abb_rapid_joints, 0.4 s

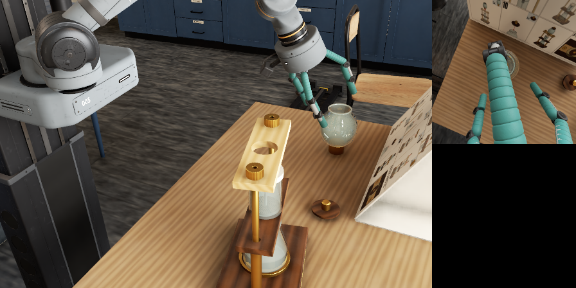R joints 29 -78 48 87 -22 23 -10, 582 324 131, 35 26 -90, 88 -42 23, 120. Torso joints 834. Camera 835 -647 638, -43 74 -52, 88 48 -6
MoveAbsJ [28.6,-77.7,48.1,87.3,-22.2,22.8,-9.8], vmax, fine, tool0;
g_MoveTo 119.8;
Set_torso [833.8];

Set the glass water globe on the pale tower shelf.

MoveAbsJ [26.2,-74.5,56.5,81.8,-24.2,19.0,-6.3], vmax, fine, tool0;
